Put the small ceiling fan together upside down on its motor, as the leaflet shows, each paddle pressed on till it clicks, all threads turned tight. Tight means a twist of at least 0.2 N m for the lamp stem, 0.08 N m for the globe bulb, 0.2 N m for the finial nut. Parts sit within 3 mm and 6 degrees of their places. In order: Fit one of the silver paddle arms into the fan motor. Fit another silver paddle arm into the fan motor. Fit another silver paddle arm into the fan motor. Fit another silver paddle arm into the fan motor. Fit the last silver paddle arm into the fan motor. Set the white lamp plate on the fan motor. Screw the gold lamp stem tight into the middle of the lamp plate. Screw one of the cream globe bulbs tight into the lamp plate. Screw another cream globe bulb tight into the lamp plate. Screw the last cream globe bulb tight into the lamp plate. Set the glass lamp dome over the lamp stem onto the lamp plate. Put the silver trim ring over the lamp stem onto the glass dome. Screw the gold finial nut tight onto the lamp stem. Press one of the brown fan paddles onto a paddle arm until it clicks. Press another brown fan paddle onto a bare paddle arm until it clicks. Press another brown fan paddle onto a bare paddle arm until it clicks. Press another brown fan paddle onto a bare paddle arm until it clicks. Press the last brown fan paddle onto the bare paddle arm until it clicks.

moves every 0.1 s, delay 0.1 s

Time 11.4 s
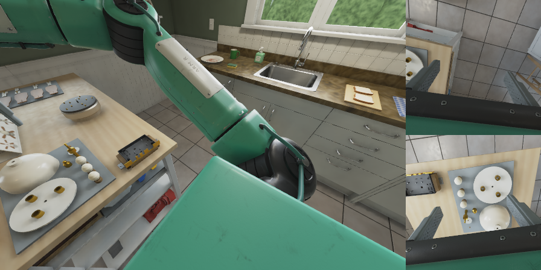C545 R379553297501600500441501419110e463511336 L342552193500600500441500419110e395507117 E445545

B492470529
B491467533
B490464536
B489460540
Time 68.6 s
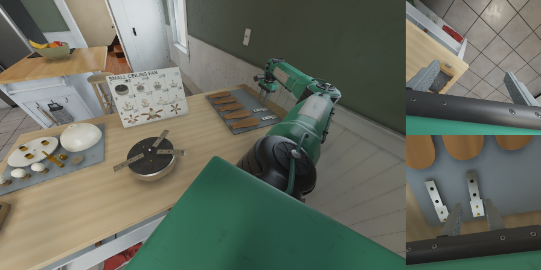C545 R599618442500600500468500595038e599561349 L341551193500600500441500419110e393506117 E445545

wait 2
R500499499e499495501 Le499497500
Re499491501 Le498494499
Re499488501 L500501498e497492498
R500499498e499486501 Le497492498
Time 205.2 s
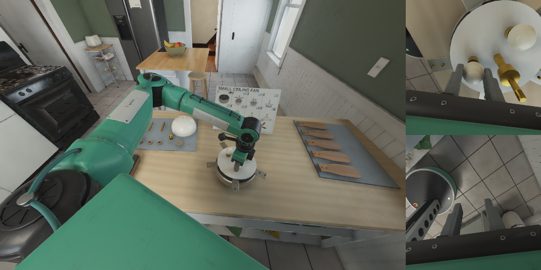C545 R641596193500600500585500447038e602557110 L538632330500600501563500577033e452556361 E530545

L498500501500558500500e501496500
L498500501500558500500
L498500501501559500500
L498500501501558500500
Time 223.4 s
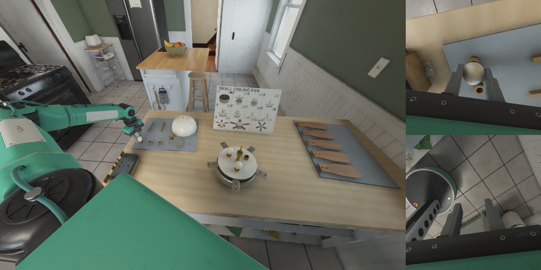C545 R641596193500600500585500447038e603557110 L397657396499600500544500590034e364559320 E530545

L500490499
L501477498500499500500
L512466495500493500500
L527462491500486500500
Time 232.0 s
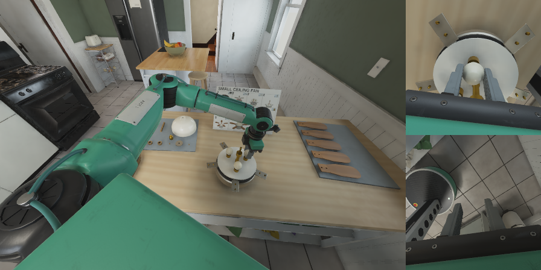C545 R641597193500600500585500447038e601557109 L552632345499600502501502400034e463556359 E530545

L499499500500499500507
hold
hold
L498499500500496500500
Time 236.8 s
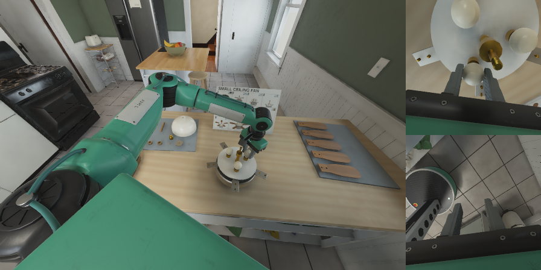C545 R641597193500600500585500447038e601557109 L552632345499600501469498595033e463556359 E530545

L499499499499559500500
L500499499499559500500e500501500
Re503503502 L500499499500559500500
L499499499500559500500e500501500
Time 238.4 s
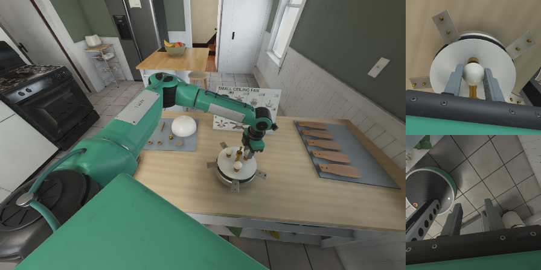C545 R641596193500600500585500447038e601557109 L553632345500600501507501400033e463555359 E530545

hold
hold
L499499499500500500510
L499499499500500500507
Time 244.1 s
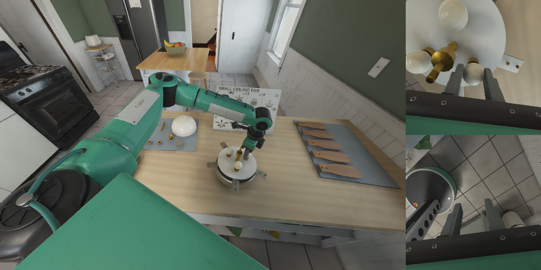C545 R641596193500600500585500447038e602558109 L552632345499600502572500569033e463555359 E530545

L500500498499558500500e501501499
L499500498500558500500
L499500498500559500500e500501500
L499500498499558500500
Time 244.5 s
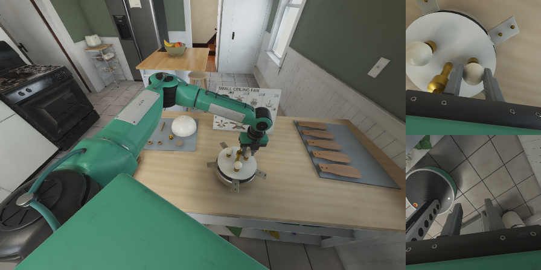C545 R641596193500600500585500447038e602558109 L552632345499600502599501487033e463556359 E530545

L499500498500558500500e501501500
L499500498500559500500
L499500498500559500500e502499499
L498500498500555500500
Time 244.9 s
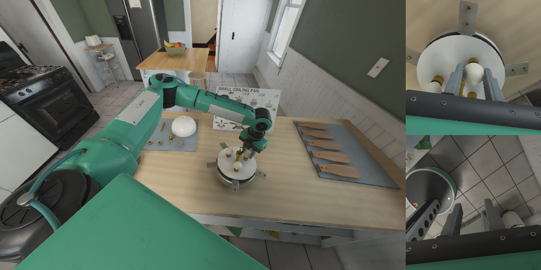C545 R641597193500600500585500447038e601558109 L552633345500600501542501409033e463556359 E530545

L498500498500533500500
L498500498500512500500
hold
hold
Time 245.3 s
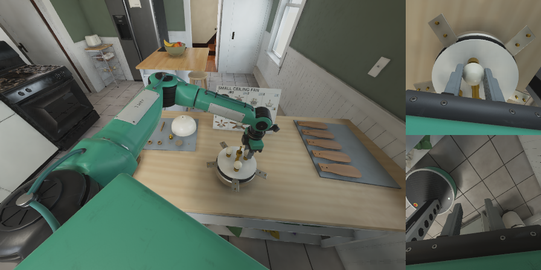C545 R640596193500600500585500447038e601558109 L552632345500600501502501400033e463555359 E530545

L498500499500499500510
L498500499500499500507
hold
hold
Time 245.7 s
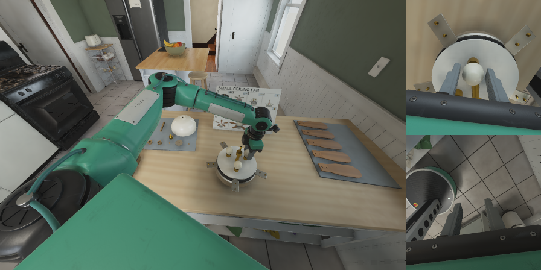C545 R640596193500600500585500447038e601558109 L552632345500600501502501400041e463556359 E530545

L499499500500496500500
L499499500500478500500
L499499499500458500500e501500500
L499499499500448500500
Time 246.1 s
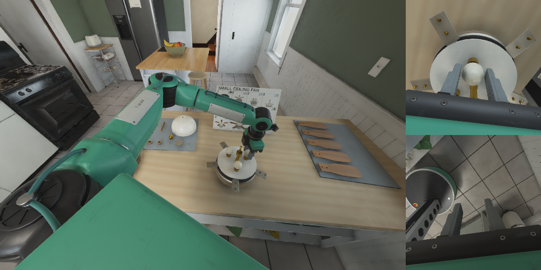C545 R641596193500600500585500447038e602557109 L552632345499600501525501403040e463556359 E530545

L499499500500446500500e501499500
L498500500500447500500
Re503499501 L498499500500447500500e501498500
L498499500500447500500
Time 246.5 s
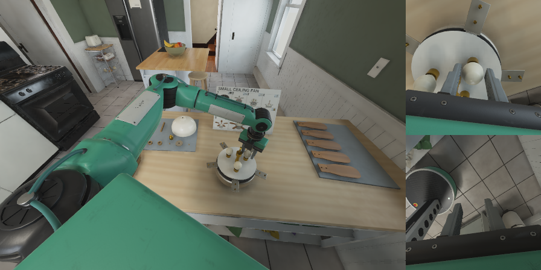C545 R641597193500600500585500447038e601557109 L552634345499600501587501451040e463556359 E530545

L499498499500447500500
L499499499500447500500e501500500
Re502502501 L499500500500447500500
L499499500500446500500e501499500
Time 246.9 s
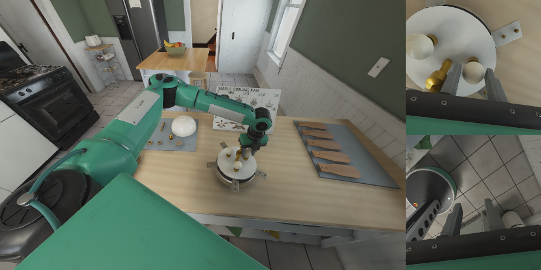C545 R641597193500600500585500447038e601558109 L552633345499600501596500530040e463556359 E530545

L498499499500451500500
L498499500500470500500
L498500500500489500489
hold
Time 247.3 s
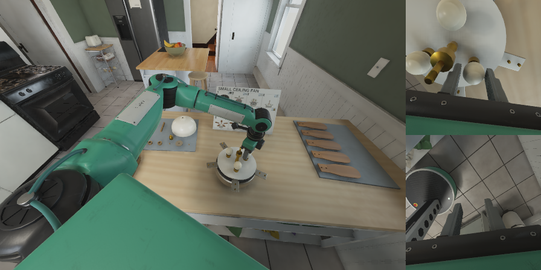C545 R641597193500600500585500447038e601557109 L552633345499600501565500576040e463557359 E530545

L499499499
hold
L499499499500504500500
L499499499500522500500e502498499
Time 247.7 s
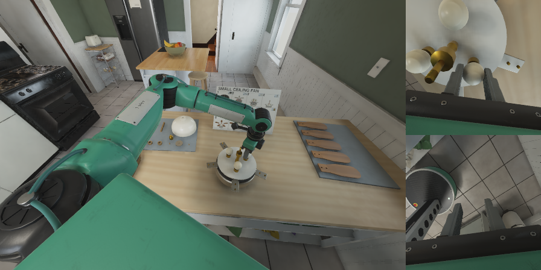C545 R641597193500600500585500447038e601557109 L552633345499600501564500577033e463557359 E530545

L499499499500541500500
L499499499500550500500e500501500
L499499499500552499500
L499499499500552500500e500500500
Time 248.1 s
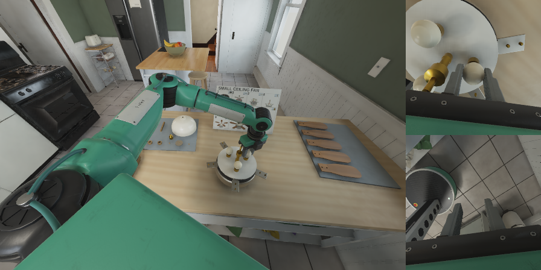C545 R641596193500600500585500447038e602557109 L552633345499600501597501525033e463556359 E530545

L499499499500551500500
L499499499500551499500e500500500
L499499499500552500500
L499499499500552500500e500500500
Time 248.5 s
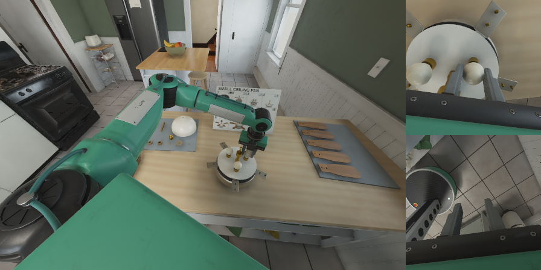C545 R641597193500600500585500447038e601557109 L552633345499600501586501450033e463556359 E530545

L499499499500552499500
Re503499501 L499499499500553500500e501499500
L500499499500550500500
L500499499499531500500
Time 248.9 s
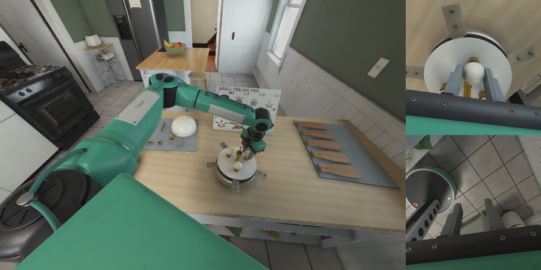C545 R641597193500600500585500447038e602557109 L552633345499600502518502402034e464556359 E530545

L499499499499512499500
L499499499500503499500
hold
L499499499500501500510
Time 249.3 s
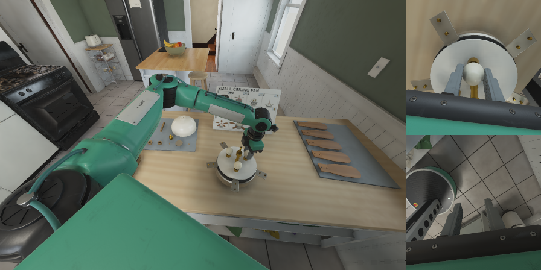C545 R641596193500600500585500447038e601557109 L552633345499600501509501400033e463556359 E530545

L499499499500501500507
hold
hold
L498497500
L498487500
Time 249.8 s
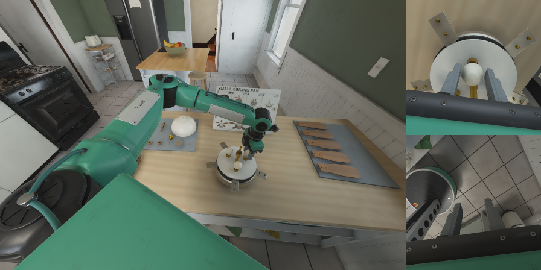C545 R641597193500600500585500447038e601557109 L552633345499600501508501400040e463556359 E530545

L498474500500499500513
L495460503500497500500e493477500
L490452507500494500500e488474500
L480452518500487500500e476477501
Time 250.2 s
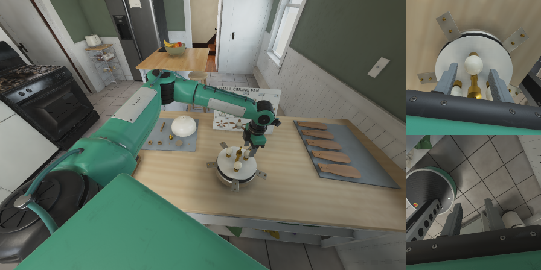C545 R640596193500600500585500447038e601557109 L552623346499600501510501400053e461550359 E530545

L468463529500479500500e467482501
L460481537500472500500e461491501
L457497541500469500500e460499500
L456508541500468500500e462505499
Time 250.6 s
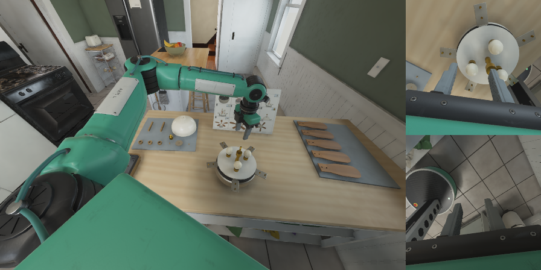C545 R640596193500600500585500447038e602557109 L538607360500600501545501411053e443543360 E530545

L456512541500468500500e464508498
L456513541500469500500e467508497
L455514541500468500500e470507496
L454515541500468500500e472506495
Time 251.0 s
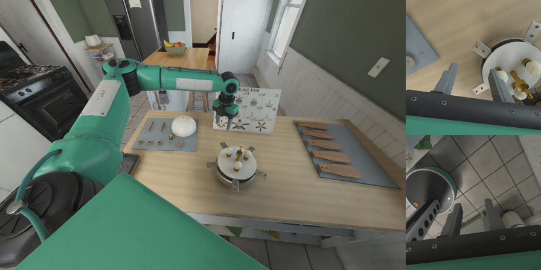C545 R641596193500600500585500447038e602557109 L521612376500600501578500437053e430545359 E530545

L455514541500469500500
L456514541501469500500
L456514541501468501500
L456514541500468500500e486506496
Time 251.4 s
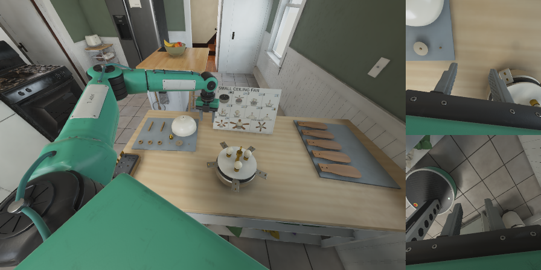C545 R641596193500600500585500447038e602557109 L502618395500600500598500481053e418549357 E530545

L456513541500469500500
L456513542501468500500
L456514540501469500500
L459513537500471500500e501507501
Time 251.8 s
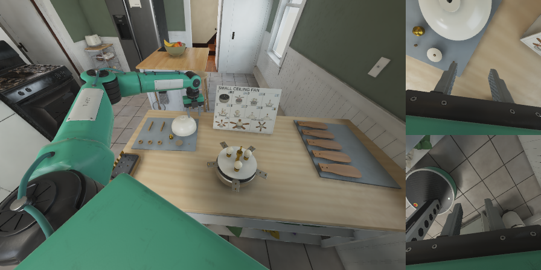C545 R641596193500600500585500447038e602557109 L483624413500600500596500530053e412552355 E530545

L463511534500474500500e505504502
L471509527501479501500
L480507518501485501500
L490502509501492500500
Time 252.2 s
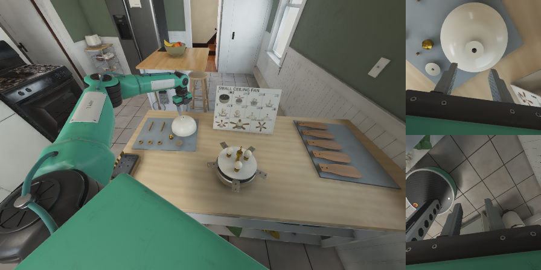C545 R641596193500600500585500447038e602557109 L467630429500600500575500566053e414556355 E530545

L497500502
hold
hold
hold
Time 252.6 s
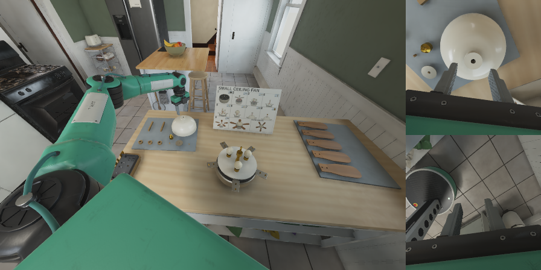C545 R641596193500600500585500447038e602557109 L465631431500600501572500570053e414556355 E530545

hold
L500499499
L501499499
hold
hold
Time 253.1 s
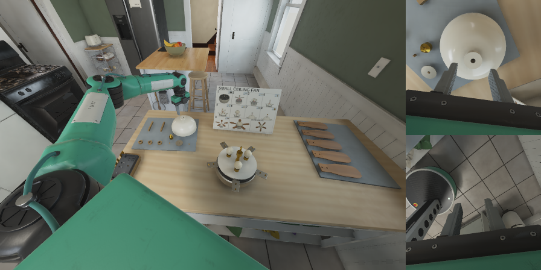C545 R641596193500600500585500447038e602557109 L466631431500600501572500570053e414556355 E530545

hold
L499507499
L498515499499499500500
L498520500
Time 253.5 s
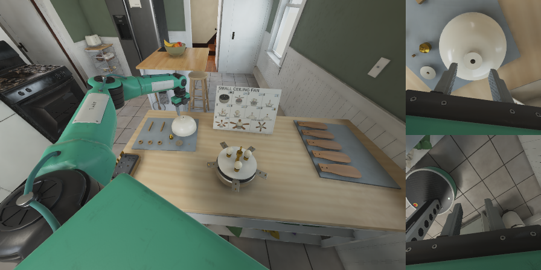C545 R641596193500600500585500447038e602557109 L465634431500600500571500570053e415558356 E530545

L498521500
L499519499
L499514499
L499507499
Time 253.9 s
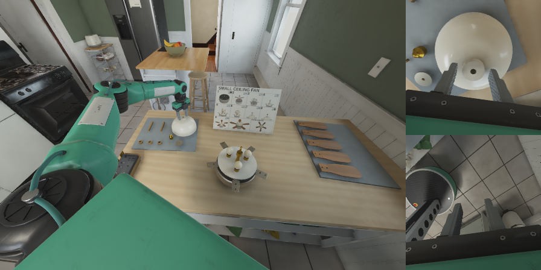C545 R641596193500600500585500447038e602557109 L465642431500600500571501570053e416561356 E530545

L499502499500499500500
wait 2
L499499499500500500460
L499499499500500500460
L499499499500500500460
hold
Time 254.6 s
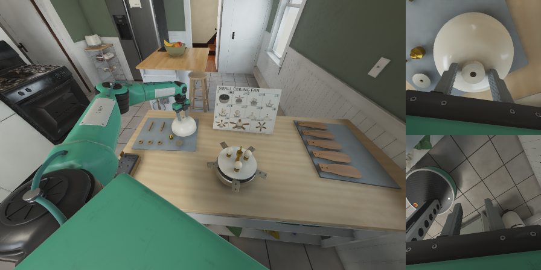C545 R641596193500600500585500447038e602557109 L465643431500600500571501571053e417562356 E530545

hold
L500499499501500500460
L500499499501500500490
L500499499500500500490
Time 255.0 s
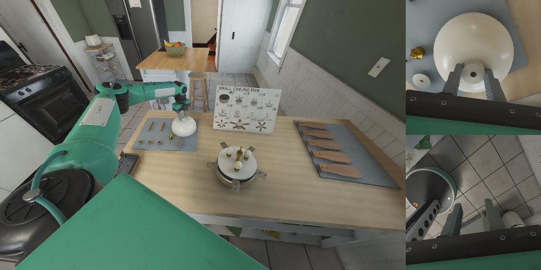C545 R641596193500600500585500447038e602557109 L465643431499600500571500571037e416562356 E530545

L499499499500500500490
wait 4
L500499499
L500497499
L500486499
L501473498e497485499
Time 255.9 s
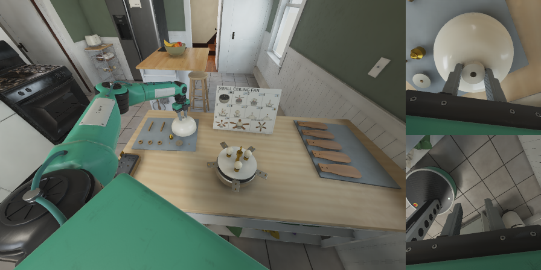C545 R641596193500600500585500447038e602557109 L465643431499600500571501571037e416562356 E530545

L509460489
L518453478
L527456467
L533463460e492483496
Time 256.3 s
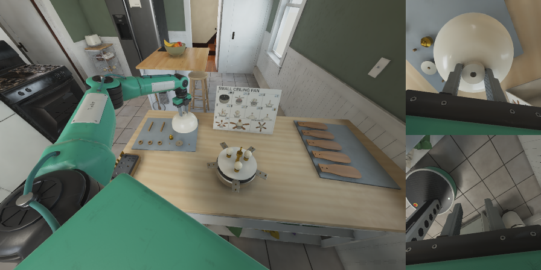C545 R641596192500600500585500447038e602557109 L469629426499600500570501571037e412555355 E530545

L536468458e498483498
L537467458e500484498
L537467457500501499500e504485500
L536467456e507486501
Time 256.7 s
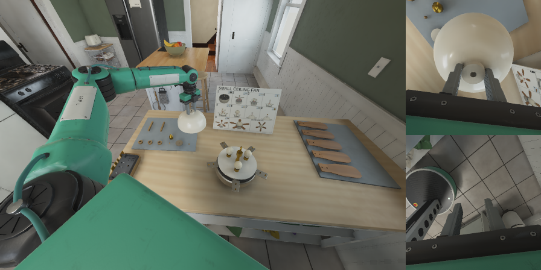C545 R641596192500600500585500447038e602557109 L484615409499600500570500571037e410547353 E530545

L537466456e513485503
L536467457500500500500e515484503
L536468457e519484504
L536468457e522484504
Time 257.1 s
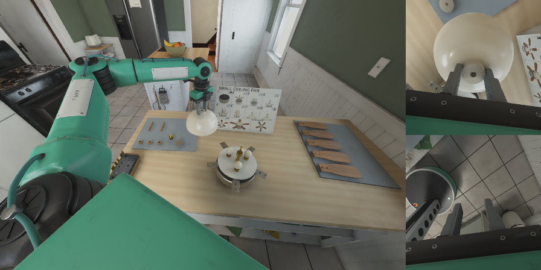C545 R641596193500600500585500447038e602557109 L501600388499600501571500571037e416539354 E530545

L537467457e526483504
L537468456e528482503
L537469456e530481502
L537473455e534482502
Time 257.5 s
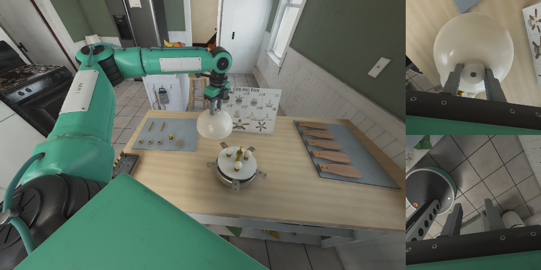C545 R641596193500600500585500447038e602557109 L515588372499600501571500571037e423533355 E530545

L537483454e536486502
L539494453e540488501
L535510457e539497502
L529523464e535506503
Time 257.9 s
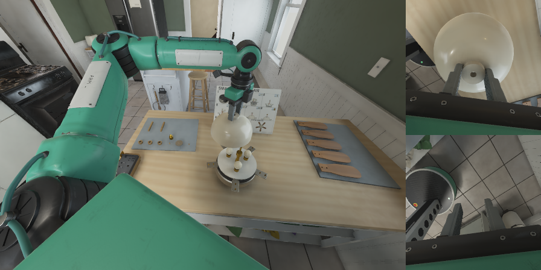C545 R641596193500600500585500447038e602557109 L532582352499600501571500571037e439527356 E530545

L517537477e525514504
L506545490e514520505
L500540497e506520505
L498528499e504514503
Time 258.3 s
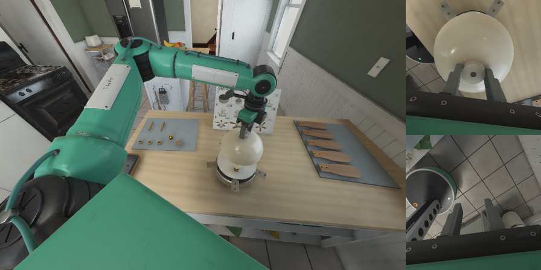C545 R640596193500600500585500447038e601557109 L540597341499600501571500571037e449532357 E530545

L498513500e504506501
hold
L498498499
hold
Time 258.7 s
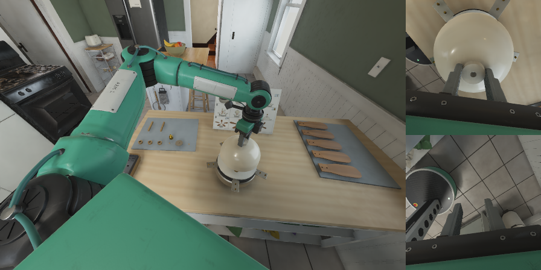C545 R641596193500600500585500447038e601557109 L541605341499600501571500571037e451535358 E530545

L498499500
L498504501500499500500
L498510501
L497512500499499500500
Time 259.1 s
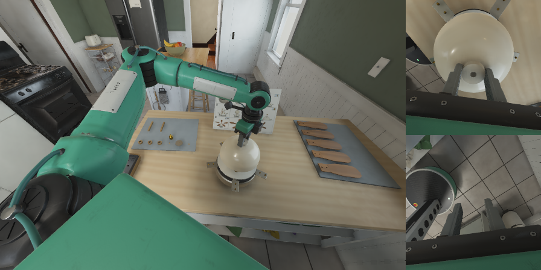C545 R641596193500600500585500447038e601557109 L540607341499600501570500571037e451537358 E530545

L497512499
L498510499
L498507499
L499505500
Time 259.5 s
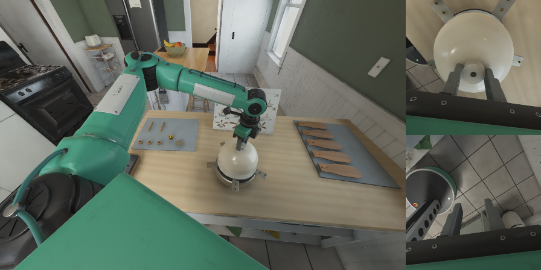C545 R641596193500600500585500447038e601557109 L540613341499600500570501572037e451540359 E530545

L499505499
L498503499
hold
hold
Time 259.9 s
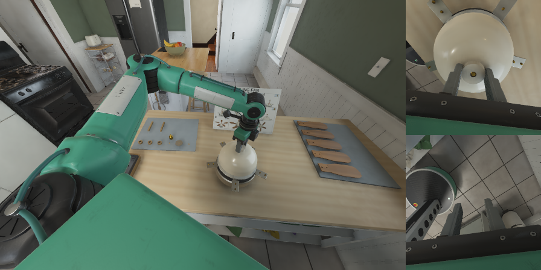C545 R641596193500600500585500447038e601557109 L540616341499600500570501572037e451541359 E530545

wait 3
L498497500
L497497500
hold
hold
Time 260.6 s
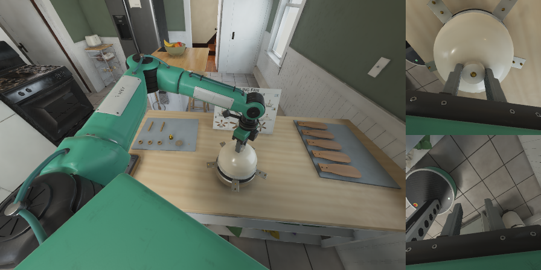C545 R641596193500600500585500447038e601557109 L540616341499600500570500572037e450541359 E530545

L498502499
L498505499
L498507499
L498506499e503501500
L498503499
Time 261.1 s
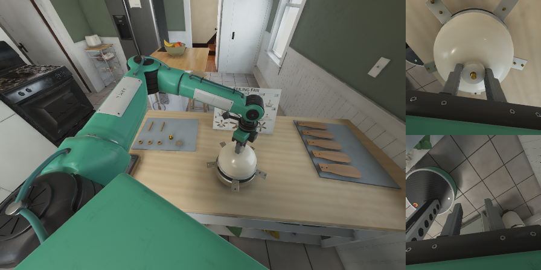C545 R641596193500600500585500447038e601557109 L540619341499600500570500572037e451543359 E530545

hold
hold
hold
L498500499500500500516
hold
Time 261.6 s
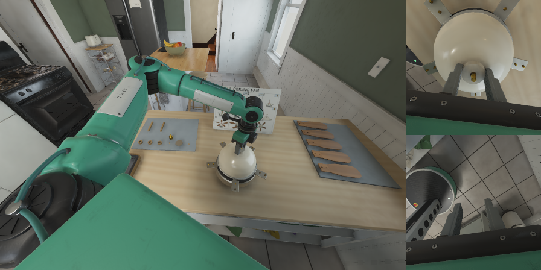C545 R641596193500600500585500447038e601557109 L540619341500600500570500572037e451543359 E530545

hold
hold
L499493500
L498481500
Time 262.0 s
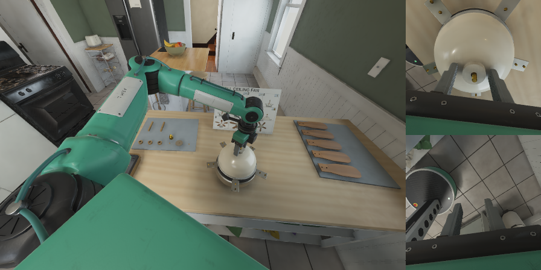C545 R641596193500600500585500447038e602557109 L540619341499600500570500572053e451542359 E530545

L492471504500500500508
L481467510
L468478517e465491498
L456500525e455501498
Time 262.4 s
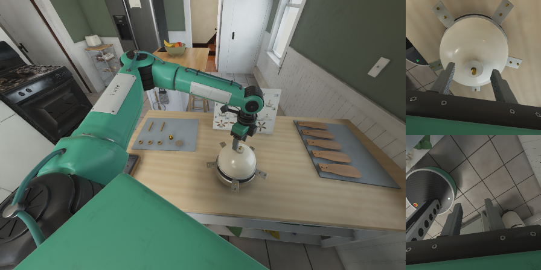C545 R640596193500600500585500447038e601557109 L536609343499600500570500572061e446538359 E530545

L449517529e451511497
L449523529500499500500e452513494
L450526529e454515492
L451528528501500500500e459517491
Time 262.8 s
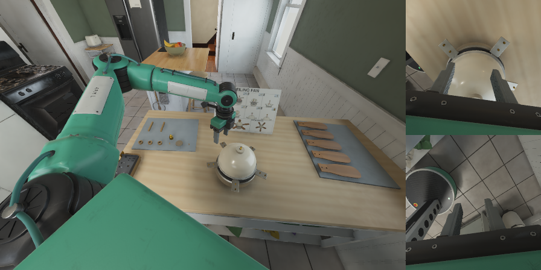C545 R641596193500600500585500447038e602557109 L517614356500600500569500572061e425541357 E530545

L451530527e460516489
L451531527e462515487
L453529527e467515487
L452529528e471513487
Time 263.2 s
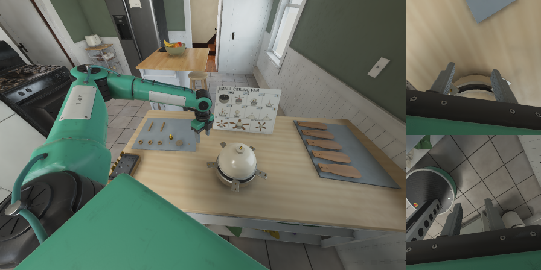C545 R641596193500600500585500447038e602557109 L496627368500600500569500572061e407548353 E530545

L452530527
L452530527
L455528526
L457527525
